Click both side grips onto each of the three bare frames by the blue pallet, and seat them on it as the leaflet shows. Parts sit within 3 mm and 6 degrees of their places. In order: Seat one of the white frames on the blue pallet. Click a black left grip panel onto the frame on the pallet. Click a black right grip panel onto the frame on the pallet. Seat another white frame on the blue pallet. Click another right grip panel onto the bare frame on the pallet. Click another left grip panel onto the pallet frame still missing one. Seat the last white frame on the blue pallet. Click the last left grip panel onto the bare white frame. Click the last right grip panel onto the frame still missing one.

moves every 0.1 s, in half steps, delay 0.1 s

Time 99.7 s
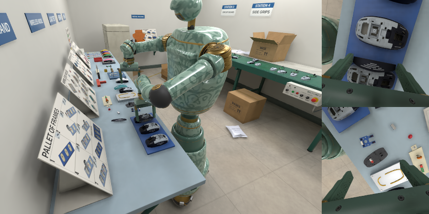C530 R453600498500600500401500485103e448557570 L482637446509598481409500458093e502570390

hold
L497504505497498497496
L496510509489498495509
L496512509483498494500
L496514507482500491500
L496514507482500491500
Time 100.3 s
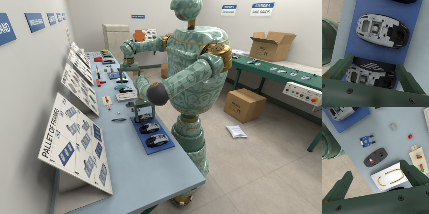C530 R453600498500600500401500485103e448557570 L481639448512596474410500457094e499569396

L498514508489500495500
L501510504515500506500
L504506499541500519500
L503504497553500526500
L503502497555500526500e598556405
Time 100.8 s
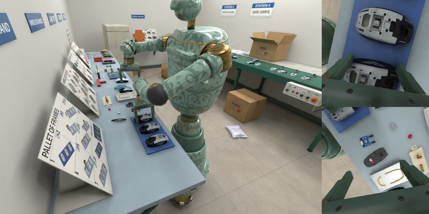C530 R453600498500600500401500485103e448557570 L481642449511597479410501457094e501573395

L502500499535500517500
hold
hold
hold
L500498500500500502507
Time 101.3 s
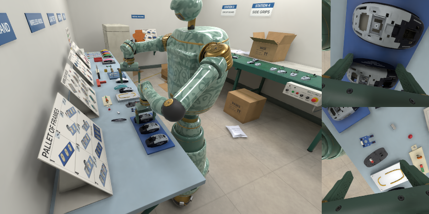C530 R453600498500600500401500486103e448557570 L481642448498600505410500457094e515580382

L498498500
L498502500500498502500
hold
L502502500
L502502500500500500510
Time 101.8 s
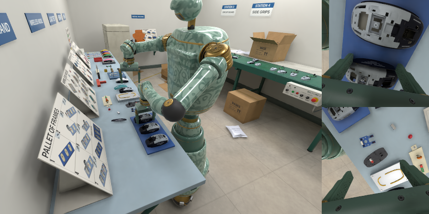C530 R453600498500600500401500485103e448557570 L481642448497600505410499456093e515580382

L502502500500500500507
hold
hold
hold
L500500498
L500500498500500498500
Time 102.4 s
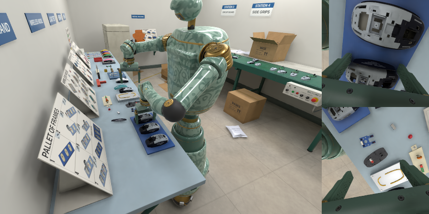C530 R453600498500600500401500485103e448557570 L481642448497600505410499456100e515580382

hold
hold
hold
L502500500500500500491
hold
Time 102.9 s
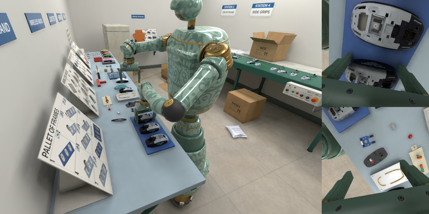C530 R453600498500600500401500485103e448557570 L481643448498600505410500456100e515580382

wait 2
L500498500
hold
L499498504
L499498506
L499498506
L499500506
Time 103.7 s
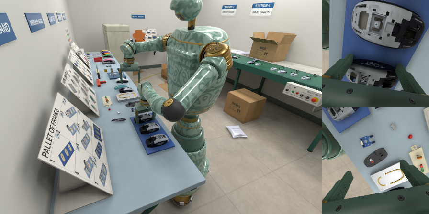C530 R453600498500600500401500485103e448557570 L481642449498600505410500456094e514580382

L498500508
L499500506
hold
hold
L500502502500498500490
L500506502
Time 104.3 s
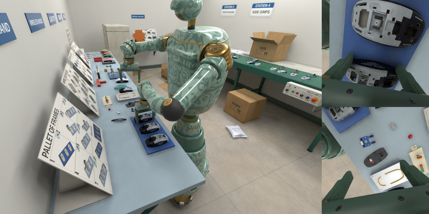C530 R453600498500600500401500485103e448557570 L480642449498600505410500457094e514580383

L500510502
L500516500
L500518500
L500520500
L500520500
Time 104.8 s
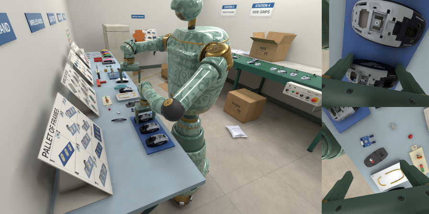C530 R453600498500600500401500485103e448557570 L480643449497600505410500457093e514581383

hold
L500514500
L500506500
L500500500
L500494500
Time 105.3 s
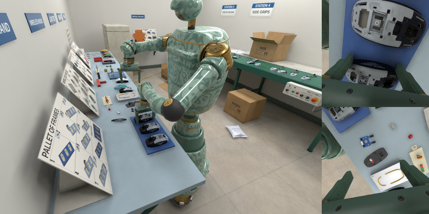C530 R453600498500600500401500486103e448557570 L480643449497600505410500456093e514581383

hold
L500496500
hold
hold
R496510484504500501500 L500502500
R488522466506500501500 L500506502500500500510
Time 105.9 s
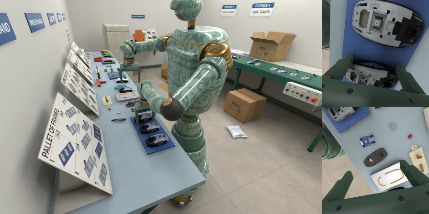C530 R453600498500600500401500485103e448557570 L480642449498600504410500456093e514580383

R480534448512500501500
R475546434518500502500 L500498502
R474552423522500503500 L502480500
R472556417524500504500 L503458497
R470558414525500506500 L506436483
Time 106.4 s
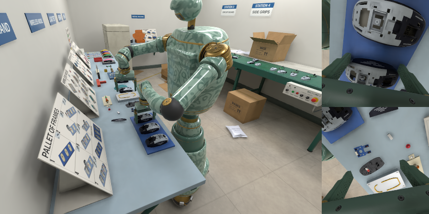C530 R447611483499599514401501486103e442561548 L480641450498600504410500456103e513579383

R469562418527498507500e519528369 L511424466
R472564423525498506500e533536376 L519420443499500498500
R478564433519500505500 L523422425497500497500
R484560450514500503500 L525426416497500497500
R488554466510498502500 L526430412497500497500
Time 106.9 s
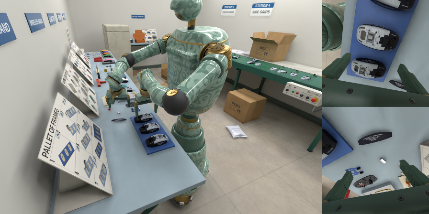C530 R439628462495593538401501486103e448568513 L484621438498600504410500456103e516565371

R494546482 L525436416497500497500e564452444
R500536494500500502500 L524442421497500497500
R500520500 L521450431
L519460443
R500500500 L513470456499500498500
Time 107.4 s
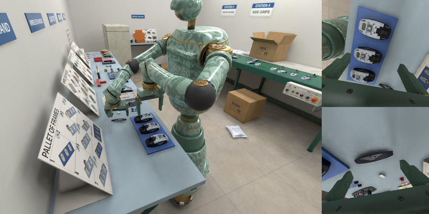C530 R438639457494591542401500485103e456574504 L490605416499600501410500456103e533551357

L510478469
L504490484498500500500
L501496496
hold
hold
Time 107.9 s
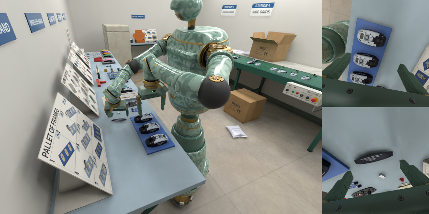C530 R438639457494591542401500485103e456574504 L492600408500600500410500456103e539548354

R502516500500498500500
R502534499502496500500
R502536499
R500526500
R502514500
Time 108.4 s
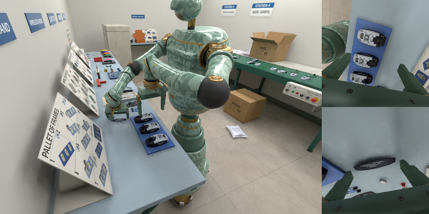C530 R438644457493590542401500483103e458577502 L492600409500600500410500456103e539548354

hold
R500502500
R500502500498500500489
hold
R500500502500500502500
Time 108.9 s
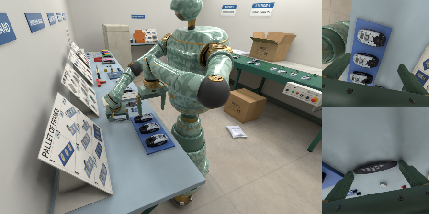C530 R438646457493591542401501483094e459578502 L492600409500600500410500456103e539548354

R500494502
R500484502
R502468500
R502462500
R500474500
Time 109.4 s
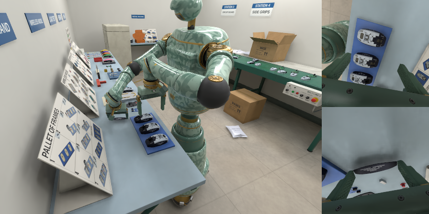C530 R438642457493591542401500483094e457576503 L492600409500600500410500456103e539548354

hold
hold
hold
R504482501
R508464502
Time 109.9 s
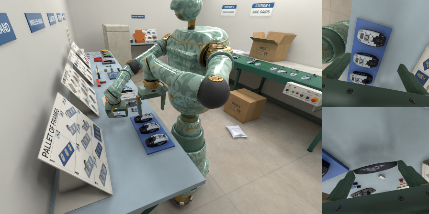C530 R438639457493591542401500483094e456575503 L492600409500600500410500456103e539548354

R527454509496498499500
R551454517493494496500
R578466526487486495500
R595484530483482494500e480510561
R599498531481482493500e492526556
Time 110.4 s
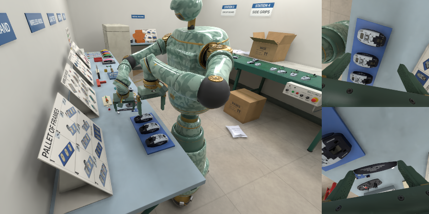C530 R451629461491594534403500475094e449570513 L492600409500600500410500456103e539548354

R594508530483482494500e502530548
R576518525487484495500e510534535
R559528519491488496500
R534532511
R514530503499498498500
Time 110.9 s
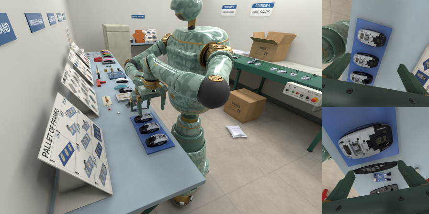C530 R472633467492598520407500462094e450578524 L492600409500600500410500456103e539548354

R504518501
hold
hold
hold
R505508497505500503496
R508514492511498505509
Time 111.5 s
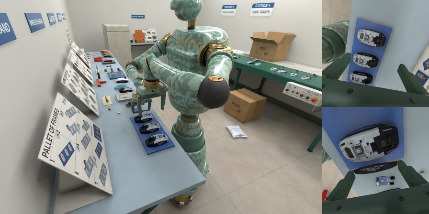C530 R472636468492598519408500462094e452582525 L492600409500600500410500456103e539548354

R507516489516498508500
R504514491518500509500
R504514493518500509500
R505514495511500505500
R502510499485500494500e508530533
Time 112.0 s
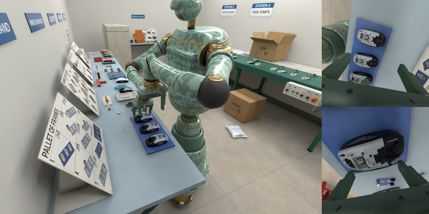C530 R474640466486594532408500461094e454579513 L492600409500600500410500456103e539548354

R501506502459500481500e508560599
R499504506444500476500
R497500505444500478500
R497498503466500487500
hold
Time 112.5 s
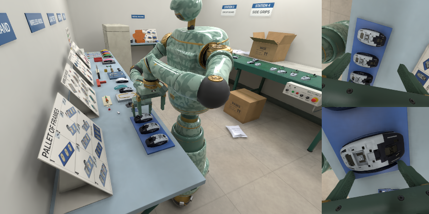C530 R474642466500600501408501461094e458592536 L492600409500600500410500456103e539548354

hold
hold
R500500498490500499507
R501502496482500498500
R500504498486500497500
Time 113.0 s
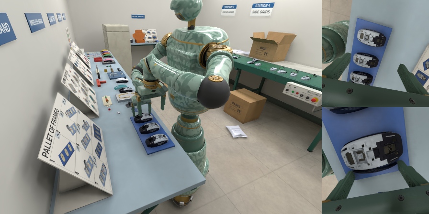C530 R474642465502600493408499461094e460594541 L492600409500600500410500456103e539548354

R500504500
hold
R500502500501500502510
R500502500500500502507
hold
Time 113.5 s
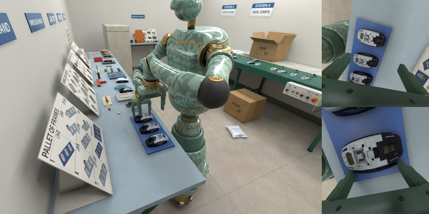C530 R474643465504599487408499461103e461595544 L492600409500600500410500456103e539548354

R502498500500500500500
R502498500502500500500
R500500502510504502500
R499500504516506504500
R500498502512504503500
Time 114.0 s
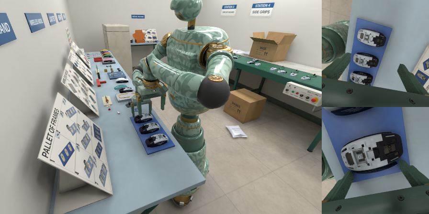C530 R474643465503599490407499462101e461595542 L492600409500600500410500456103e539548354

hold
hold
hold
R502500500500500500491
hold
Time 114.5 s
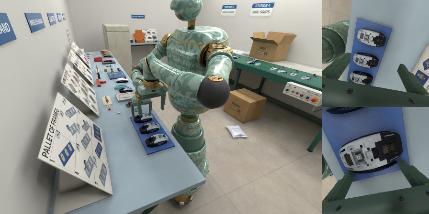C530 R474643465501600495407499464101e460594539 L492600409500600500410500456103e539548354

hold
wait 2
R500498498500498500500
R503498497
R503498495
R503500495
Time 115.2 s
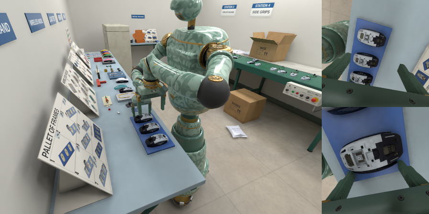C530 R474643465502600495407499463094e460594539 L492600409500600500410500456103e539548354

R503500495
hold
hold
hold
R501502496500500500490
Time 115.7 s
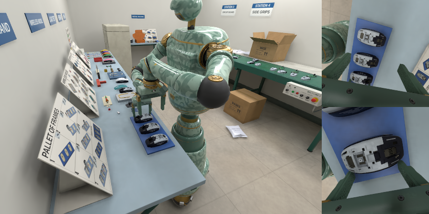C530 R474643464502600495407500463094e460594538 L492600409500600500410500456103e539548354

R500506498
R500510498
R500516498
R502520499
R500520498
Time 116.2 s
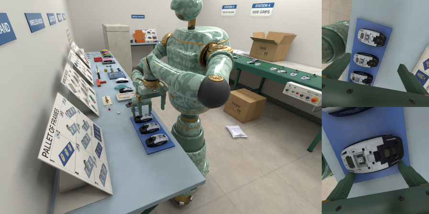C530 R474643464502600495407500462093e460594538 L492600409500600500410500456103e539548354

R500520498
hold
R500514498
R500506498
R500500498
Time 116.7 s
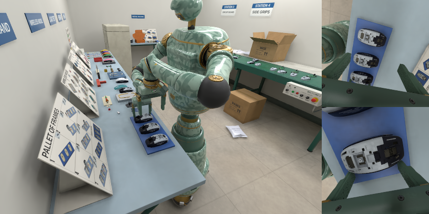C530 R474643464502600495407500462093e460594538 L492600409500600500410500456103e539548354

R500494498
hold
R502496499
hold
hold
R502500499
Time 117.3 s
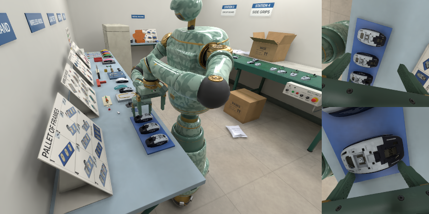C530 R474643464501600495407500462093e459593538 L492600409500600500410500456103e539548354

R502504499498502500510
hold
hold
R500500498500500500500
R500496500
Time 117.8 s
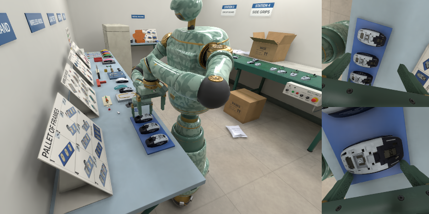C530 R475643464502600495407500463103e460594538 L492600409500600500410500456103e539548354

R500474500e495492497
R502450500
R502428500
R502418500
R500426500
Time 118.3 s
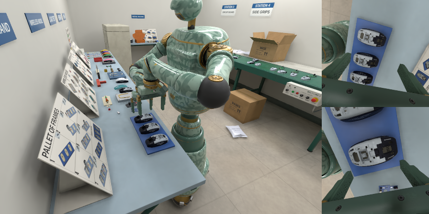C530 R475631464501600495407499463103e456589536 L492600409500600500410500456103e539548354

R500446500
R501472502
R501490502
R500498500
hold
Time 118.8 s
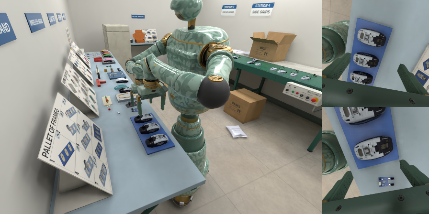C530 R475621464502600495407500463103e450580534 L492600409500600500410500456103e539548354

hold
hold
hold
hold
hold
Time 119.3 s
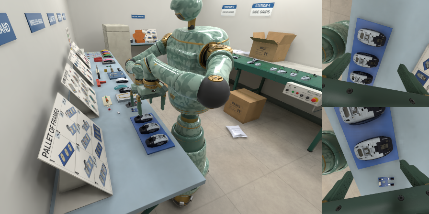C530 R474621464502600495407500463103e450580534 L492600409500600500410500456103e539548354

hold
hold
hold
hold
hold
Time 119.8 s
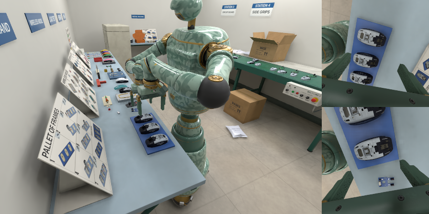C530 R475621464502600495407500463103e450580534 L492600409500600500410500456103e539548354

done
